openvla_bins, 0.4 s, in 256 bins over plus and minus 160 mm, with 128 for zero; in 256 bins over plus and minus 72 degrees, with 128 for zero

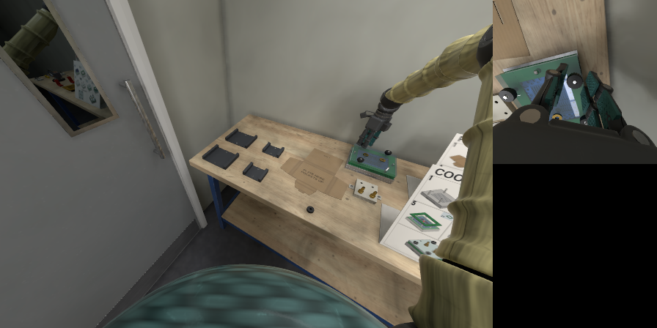R 618 -113 851, 0 72 70, 89 -31 32, 35. Base. Camera 597, 0 -72 -70

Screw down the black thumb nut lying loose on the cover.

128 127 128 128 65 66 79 128 128 128
